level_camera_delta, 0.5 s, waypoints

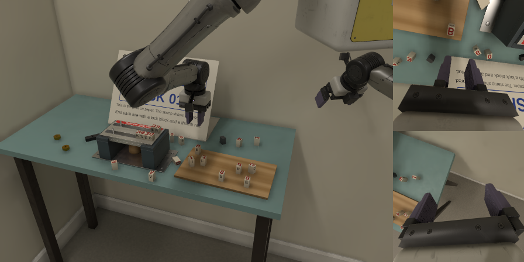R 440 461 959, -11 82 56, 98 0 19, 94. L -6 550 992, 0 100 0, -93 0 36, 29. Base. Camera 1422, 0 52 86, 100 0 0

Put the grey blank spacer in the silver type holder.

R500500500499500500500 L588568529501581500500 B500500500
